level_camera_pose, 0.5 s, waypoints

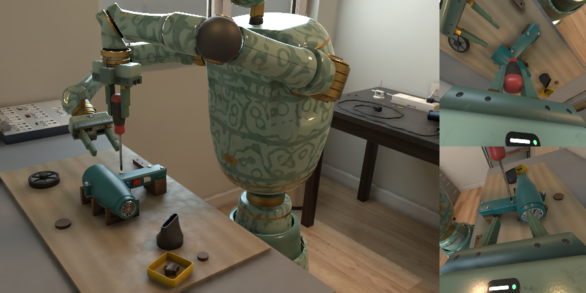R -295 467 1115, 56 42 -71, -78 -1 -62, 56. L -236 336 1042, 0 100 -1, 91 0 -42, 29. Base. Camera 586, 1 37 93, 100 -4 0
R426617529556542429422499438056 L441584510500600499591500458029 B500500500

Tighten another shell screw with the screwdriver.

L441584511499600499577501564001
